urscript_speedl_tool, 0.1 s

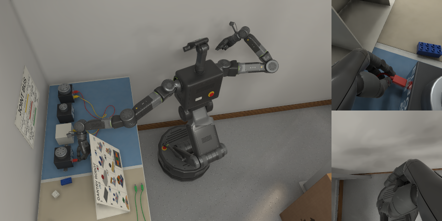R 427 1337 1609, -73 55 -41, -2 58 81, 18, tips 15 24 125, 15 70 125, 7 44 74, -10 41 66, -21 39 59. L -510 1616 835, -49 82 -30, -73 -20 65, 0, tips 15 -51 120, 28 -60 128, 4 -48 122, -10 -43 56, -22 -42 51. Base. Camera 1652, 3 79 61, 100 -3 0

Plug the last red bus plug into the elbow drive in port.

speedl(in_tool([0.000, 0.000, 0.000, 0.00, 0.00, 0.00]), a=5) # right
rq_move(206) # right
set_thumb([0.000, 0.000, 0.000]) # right
set_index([0.000, 0.000, 0.000]) # right
set_middle([0.000, 0.000, 0.000]) # right
set_ring([0.000, 0.000, 0.000]) # right
set_little([0.000, 0.000, 0.000]) # right
speedl(in_tool([-0.001, 0.009, 0.001, 0.00, 0.00, 0.00]), a=5) # left
rq_move(254) # left
set_thumb([0.000, 0.000, 0.000]) # left
set_index([0.000, 0.000, 0.000]) # left
set_middle([0.000, 0.000, 0.000]) # left
set_ring([0.000, 0.000, 0.000]) # left
set_little([0.000, 0.000, 0.000]) # left
set_base([0.000, 0.000, 0.00])
